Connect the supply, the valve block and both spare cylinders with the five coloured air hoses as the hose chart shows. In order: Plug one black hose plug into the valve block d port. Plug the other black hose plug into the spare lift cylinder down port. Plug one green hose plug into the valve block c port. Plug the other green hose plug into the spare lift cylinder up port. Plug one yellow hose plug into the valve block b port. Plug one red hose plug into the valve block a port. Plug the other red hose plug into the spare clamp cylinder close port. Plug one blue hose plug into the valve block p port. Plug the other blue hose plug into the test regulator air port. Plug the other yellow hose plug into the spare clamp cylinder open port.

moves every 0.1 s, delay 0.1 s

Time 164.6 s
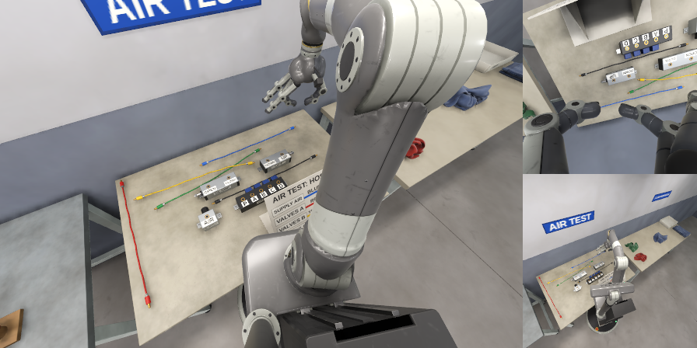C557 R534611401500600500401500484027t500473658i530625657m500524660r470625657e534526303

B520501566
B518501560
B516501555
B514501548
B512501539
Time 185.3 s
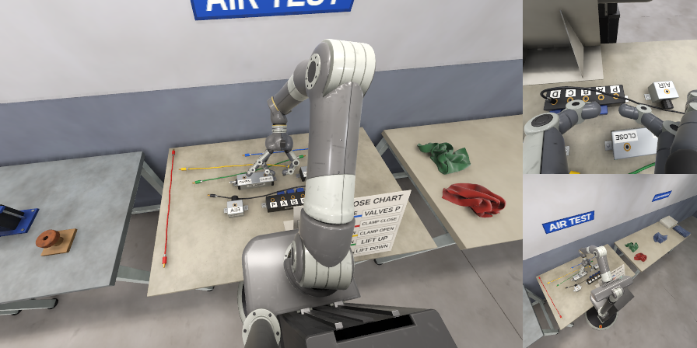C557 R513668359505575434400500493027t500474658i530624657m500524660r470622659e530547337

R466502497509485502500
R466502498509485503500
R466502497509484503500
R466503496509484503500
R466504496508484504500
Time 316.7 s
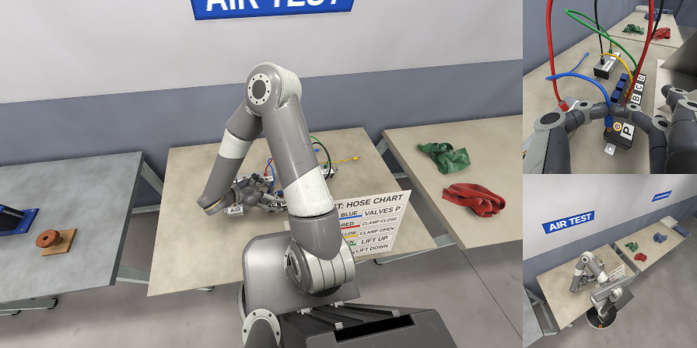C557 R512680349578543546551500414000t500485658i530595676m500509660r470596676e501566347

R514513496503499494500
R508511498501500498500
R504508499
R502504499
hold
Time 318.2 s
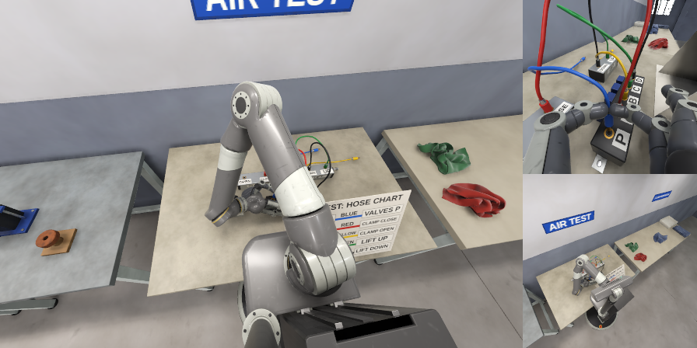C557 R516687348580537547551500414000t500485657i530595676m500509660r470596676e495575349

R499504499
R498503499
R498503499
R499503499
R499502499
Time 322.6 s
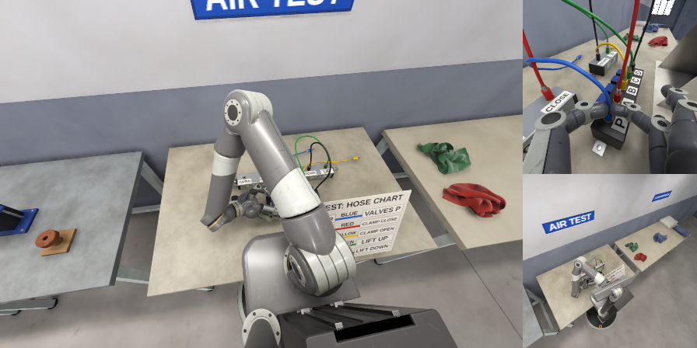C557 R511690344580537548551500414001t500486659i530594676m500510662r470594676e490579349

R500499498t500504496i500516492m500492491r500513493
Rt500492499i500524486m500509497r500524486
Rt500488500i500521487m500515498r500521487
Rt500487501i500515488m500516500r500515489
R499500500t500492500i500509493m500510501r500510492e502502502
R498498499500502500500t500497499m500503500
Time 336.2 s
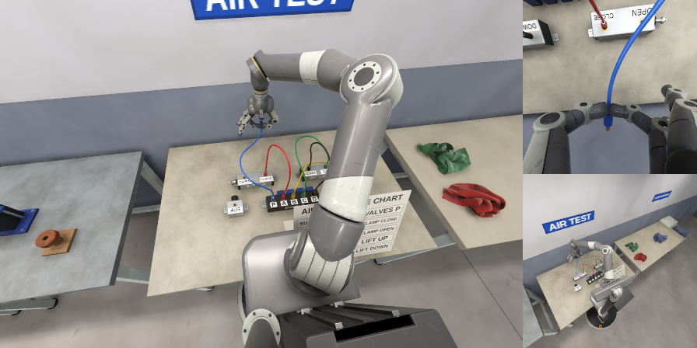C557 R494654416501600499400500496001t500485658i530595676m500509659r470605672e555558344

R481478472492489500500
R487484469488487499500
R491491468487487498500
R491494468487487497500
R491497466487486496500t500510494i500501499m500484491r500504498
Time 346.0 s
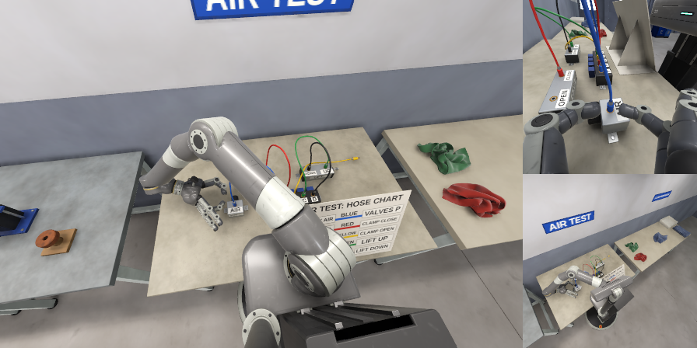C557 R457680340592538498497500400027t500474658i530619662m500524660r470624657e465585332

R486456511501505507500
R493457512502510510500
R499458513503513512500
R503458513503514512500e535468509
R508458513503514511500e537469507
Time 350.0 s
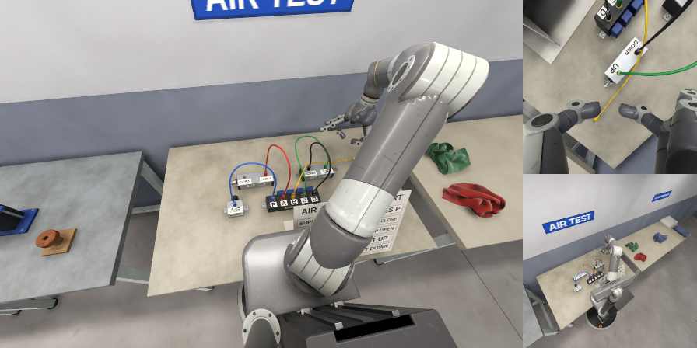C557 R598659399491598485432505573027t500474658i530619662m500524660r470624657e572549327

R529533513504517497500
R528534514505517497500
R527535514505517496500
R525536513504516496500
R522537514504516496500
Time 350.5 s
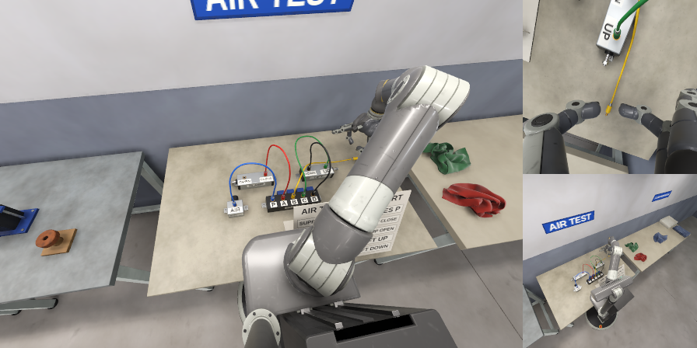C557 R614678406493600494460503592027t500474658i530619662m500524660r470624657e579562335

R520538514504516495500
R515535511503513495500
R511531509502509496500
R506523506502505498500
R503515504502502499500
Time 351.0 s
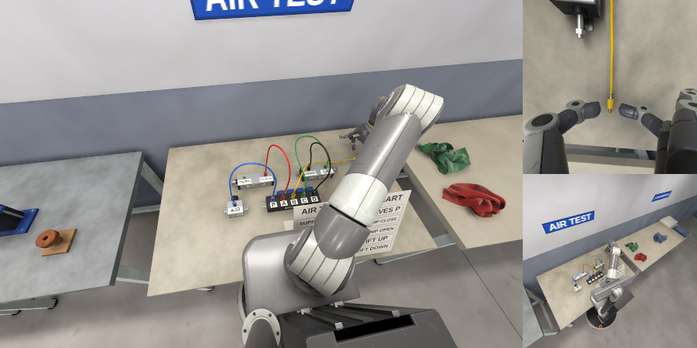C557 R624697412499600498484501599027t500474658i530619662m500524660r470624657e583575341

R501507502501501499500
R499503501
R499501501
hold
hold
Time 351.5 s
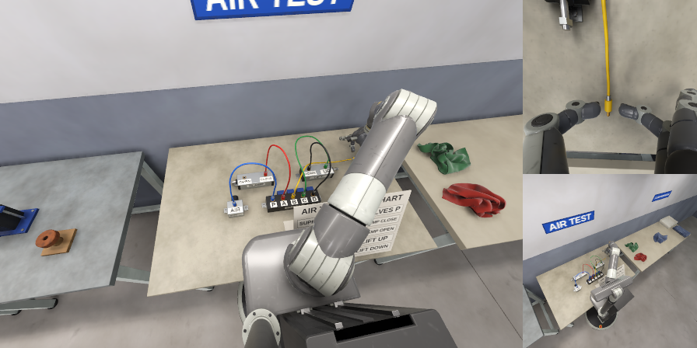C557 R624700413500600500485500599027t500474658i530619662m500524660r470624657e583576342

hold
R499505500
R500511499500499500500
R500516499501498500500
R500518500501498499500
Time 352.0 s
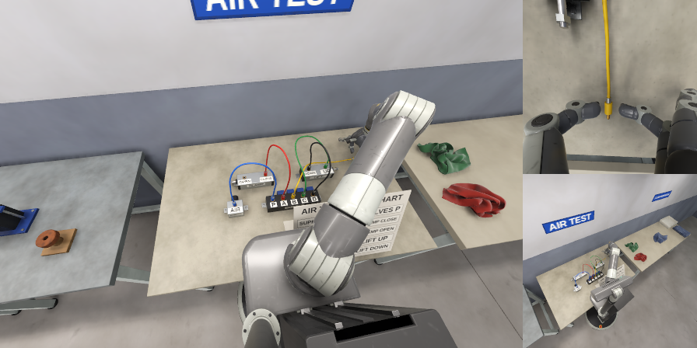C557 R624704412500600500484500599027t500474658i530619662m500524660r470624657e583578342

R500516500
R500513500500499500500
R500510499
R500506500
R499503500i500506495
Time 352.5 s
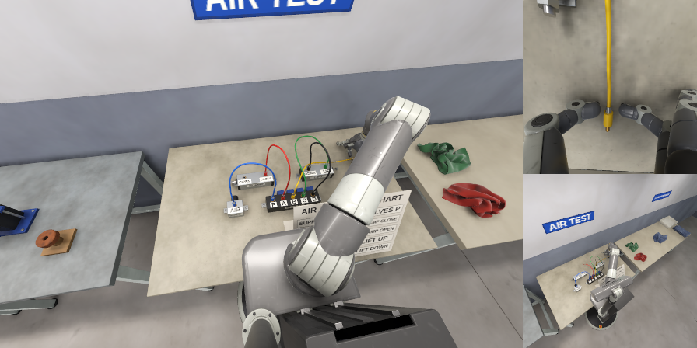C557 R624711413500600500482500598027t500474658i530619662m500524660r470624657e584582344

Ri500507494
Ri500506494
Ri500503497
Rt500503501i500501499m500496501
Rt500504501i500502498
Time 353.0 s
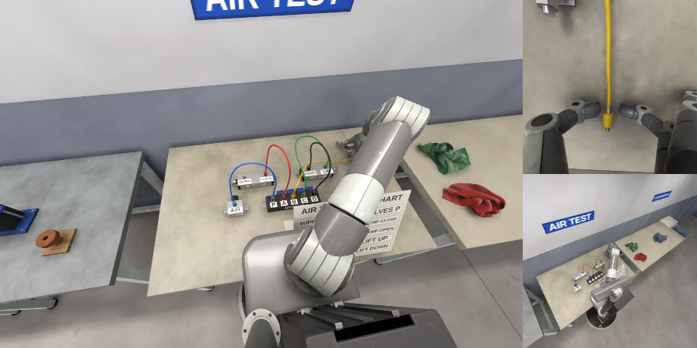C557 R624711413500600500482500598026t500474657i530623659m500523660r470624657e584582344

Rm500496500
Rt500504500m500495500
Rm500495500
R500502500t500503500
Rt500503501m500496501
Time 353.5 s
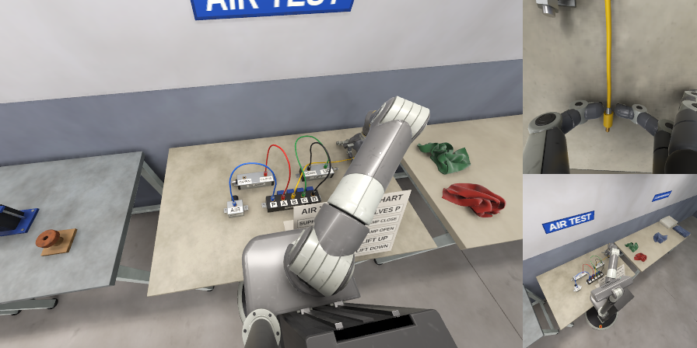C557 R624711412500600500482500598014t500479657i530622660m500516659r470624657e584582344

Rt500503501m500496501
Rt500504500m500496500
Rt500504500m500495500
Rt500501500m500495500
Rt500503498i500501499m500494497r500498502
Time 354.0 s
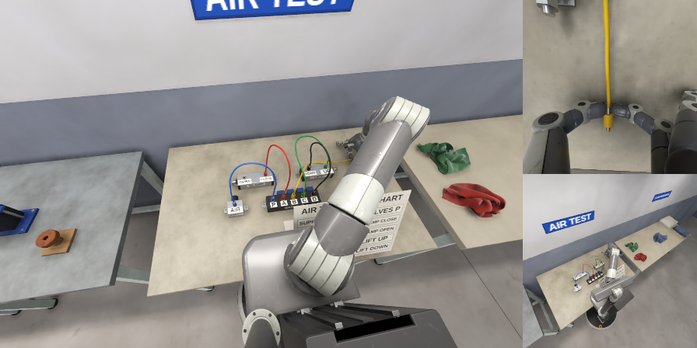C557 R624711413500600500482500598006t500483658i530622660m500512660r470624657e584582344

Rt500507496i500498502m500487492r500493506
Rt500512493i500494505m500482488
Rt500512493i500492507m500481488r500492506
Rt500512494i500490507r500492506
Ri500490507r500492506
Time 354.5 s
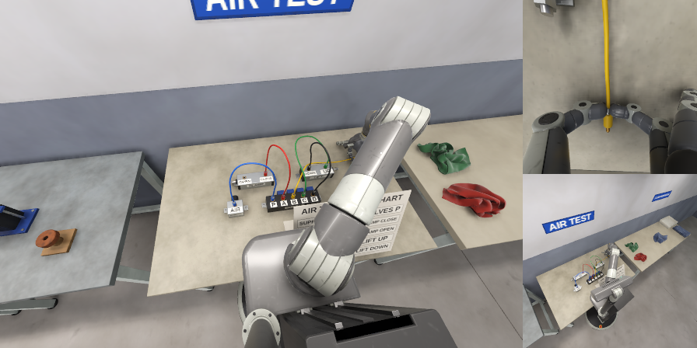C557 R624711413500600501482499598002t500484657i530618663m500509659r470618662e585582344

R500500498t500512494i500492506r500492506
R500497498i500492506m500481489r500492505
R500494498i500492505r500492505
R500491499i500492505r500492505
R500486500t500513493i500493505r500492505
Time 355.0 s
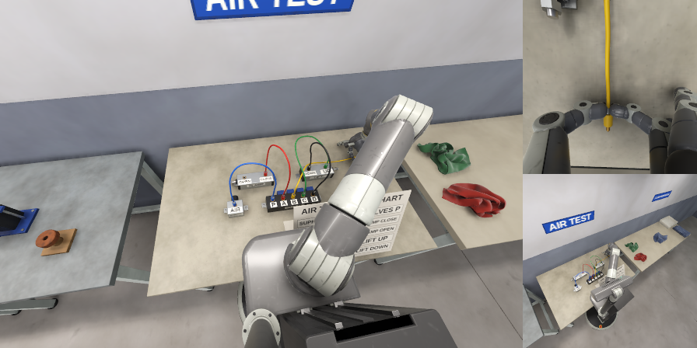C557 R624708412500600501482499598001t500484657i530608670m500509659r470608669e584580343

R499482500i500492505m500481488r500492505
R499481500i500495503r500492505
R500482500i500500499m500480488r500492504
R500488500i500500499r500495502
R500494500i500498501
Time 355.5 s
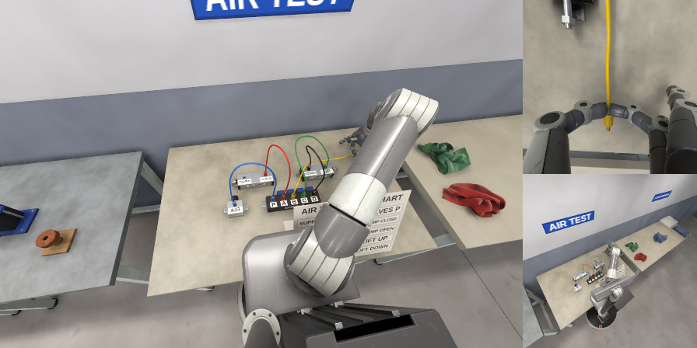C557 R624699412500600500482500598001t500485657i530603673m500509659r470597676e582575341

Ri500494503r500498501
hold
hold
Ri500497501
hold
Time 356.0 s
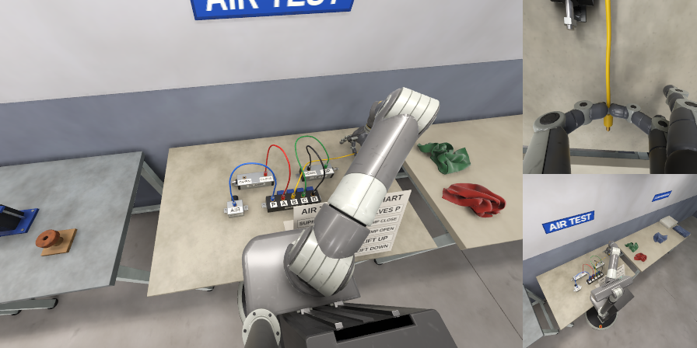C557 R624699412500600500482500598001t500485657i530597676m500509659r470595676e582575341

hold
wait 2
R497498501
R492495503500499500500
R485490506500497500500
R478486509500495500500
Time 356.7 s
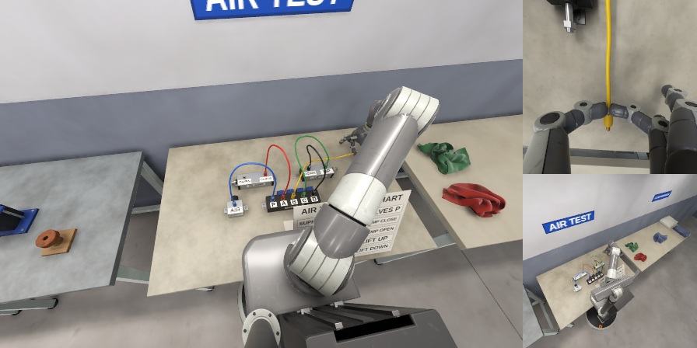C557 R621697413500600500481500598001t500485658i530595676m500509659r470595677e580573341

R471482512500494500500
R466480514500493500500
R462477515500493500500
R459475514500492500500
R458472511500492500500
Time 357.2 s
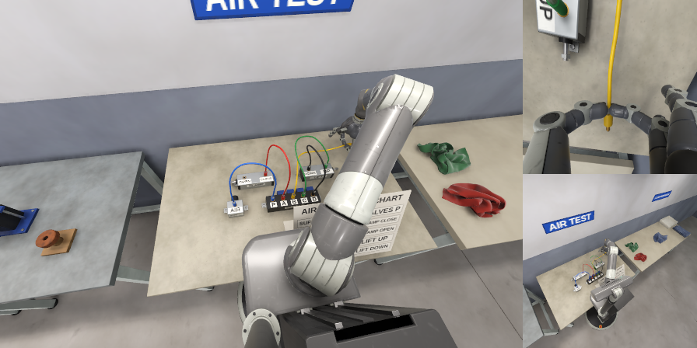C557 R604687420500600501469499595001t500485658i530595676m500509659r470595677e571565342

R458470507499493500500
R458469504499493500500
R458469503500492500500
R459469502500492500500
R459469500499492501500
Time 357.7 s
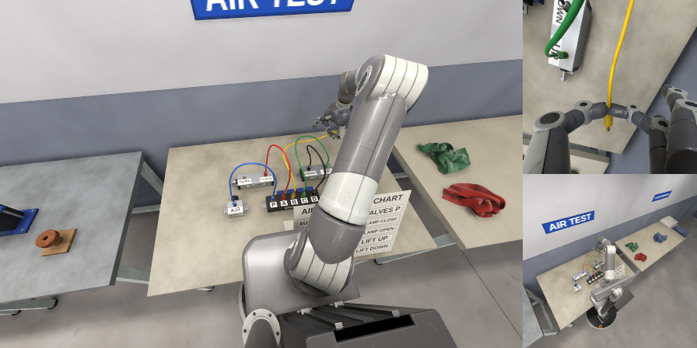C557 R581670424501600501455499589001t500485658i530595676m500509659r470595677e559553338

R459469499499491501500
R459469496499491500500
R460469492500490500500
R460469489500488500500
R461469488499487500500e489483482
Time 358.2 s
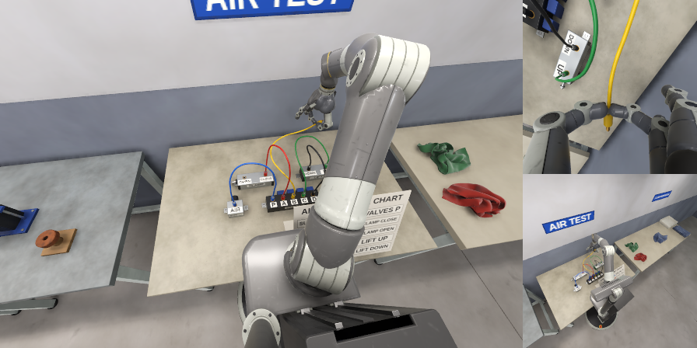C557 R558653421500600501439499580001t500485658i530595676m500509659r470595677e549542329

R461470487499487501500
R462471486499487501500
R462470486499487500500
R460471488499489500500
R458474491498491501500
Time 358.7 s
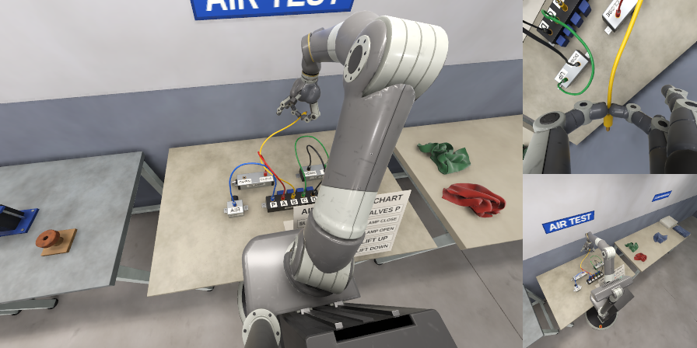C557 R537636414500600501422500562001t500485658i530595676m500509659r470595677e542534320

R456485496493495502500
R455497499488498504500
R456507499484500505500
R458511495483500506500
R459515490483500506500
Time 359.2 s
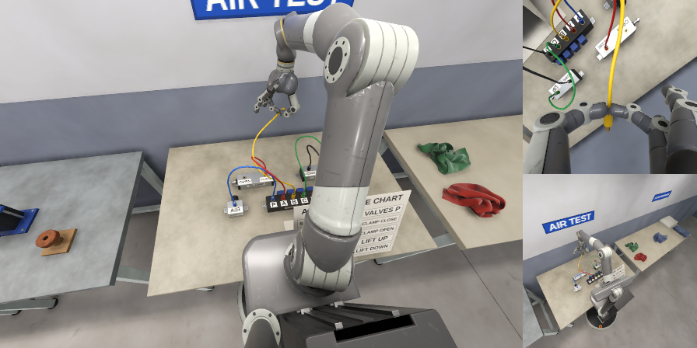C557 R512632411495598482418506556001t500485658i530595676m500509659r470595677e536542331

R461517486484500507500
R463520484484500507500
R465522481484500508500
R467524478485500508500
R469525476485500509500
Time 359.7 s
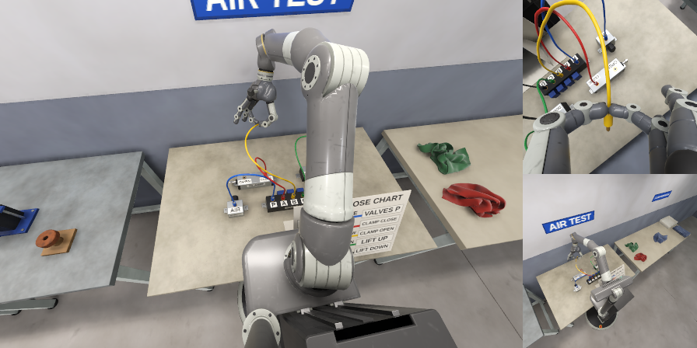C557 R491642402483587454416512553001t500485658i530595676m500509659r470595677e532555344

R472526474486499509500
R475527473486499510500
R477528472486499510500
R481531471486498510500
R484532470487497511500
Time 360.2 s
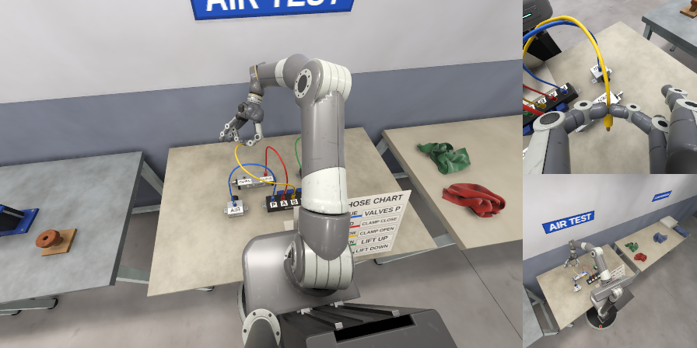C557 R476657386471567432413511548001t500485658i530595676m500509659r470595677e532568354

R488534470487497511500
R495536472488496511500
R501537475489496511500
R506535483491496509500
R508530491493497506500
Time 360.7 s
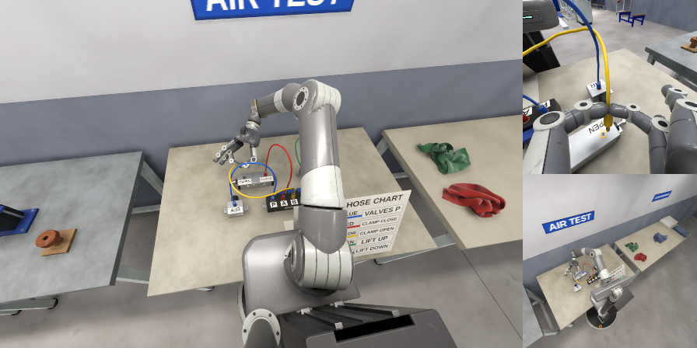C557 R473676371465543416408502539001t500485658i530595676m500509659r470595677e536587362

R506523497497498503500
R504516499
R502508499500500500500
R501503500
R500501501
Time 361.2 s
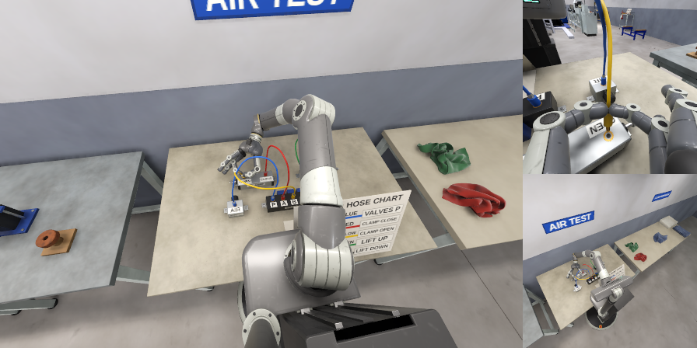C557 R475685369466537414407500537001t500485658i530595676m500509659r470595677e537595364

hold
hold
hold
R500502501
R500505502501500500500
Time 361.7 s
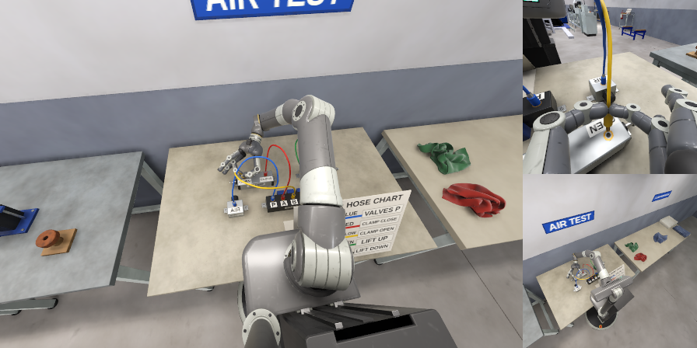C557 R475685370466537414407500537001t500485658i530595676m500509659r470595677e536595364

R500506502
R500505502
R501504501
R501503501
R501503502
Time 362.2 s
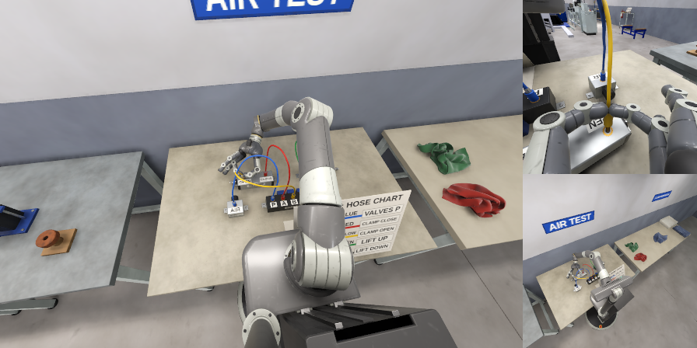C557 R475688370466538414407500537001t500485658i530595676m500509659r470595677e536598365

R501503502
R501502502
R502502504
R503502507
R504502509t500512493m500482489
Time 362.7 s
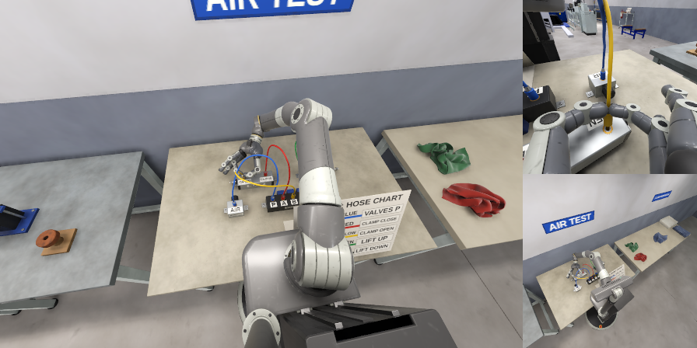C557 R475688372466538414407500537001t500484658i530595676m500508659r470595677e536599366

R504502511t500510494i500502499m500485491r500502499
R505504511t500508496i500505498m500489494r500505497
R505505509t500506497i500508496m500492496r500509495
Ri500510495r500511494
Rt500507496i500509495r500509495
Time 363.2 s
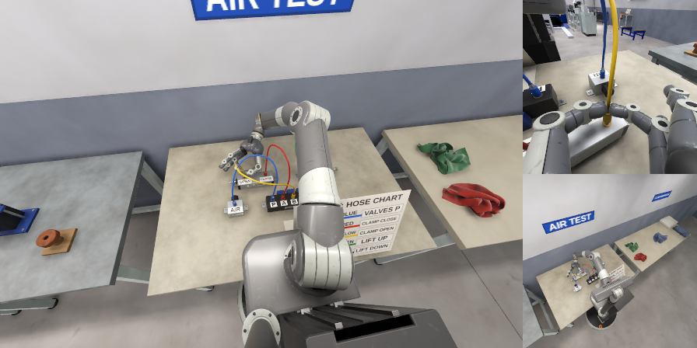C557 R476688375466537414407500537002t500483660i530601674m500509660r470601673e535601366

Rt500508495m500490495r500506497
hold
Rt500509494m500489494
hold
Rt500510494i500499500m500487493r500499501
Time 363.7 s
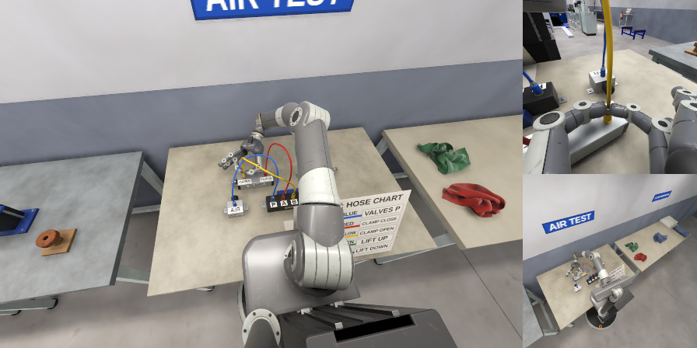C557 R477688375466537414407500537003t500483660i530608670m500509660r470609669e535601366

R500502501t500511493
R499503501m500486492
R499504502t500512493m500485491r500500499
R500505502
R501505503t500513492i500500501m500484490r500499500
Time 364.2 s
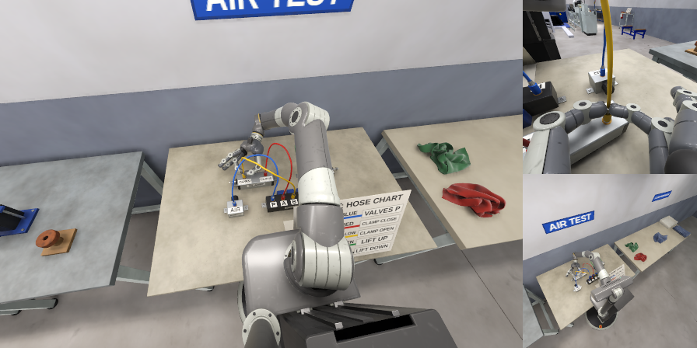C557 R476689375466537414407500537002t500483660i530607670m500509660r470607670e535602366

R502506504
R502507503t500514491i500498501m500483489r500497502
R502509503
R502511503m500481489r500497502
R502512502501499500500t500515490i500498501m500481488
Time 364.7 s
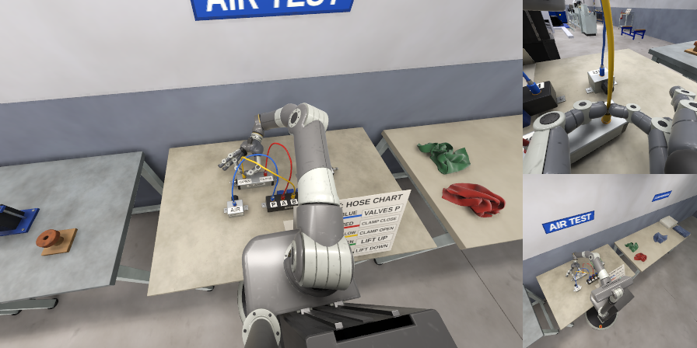C557 R475690376465537414407500537002t500483660i530605671m500509660r470605671e534604367

R503513502i500497502m500480488r500497501
hold
R503512502t500516490i500497502m500479487r500497501
hold
Rt500517489i500497501m500478486r500498502
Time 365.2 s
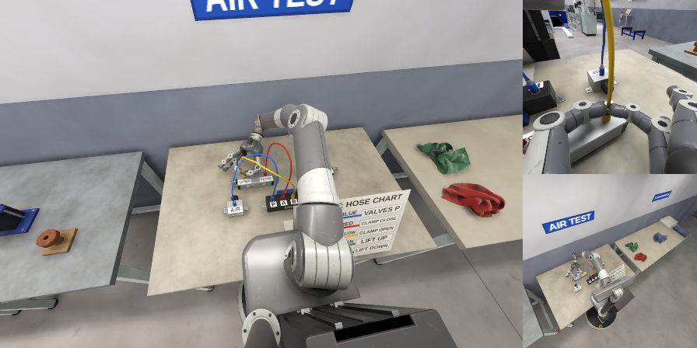C557 R475690376466537414407500537002t500483660i530601673m500508659r470601673e534604367

hold
Rt500518488i500497501m500477484r500497502
R503507502
R503502502t500519487i500498501m500475483r500497501
R503499502i500497502r500497501
R503498502
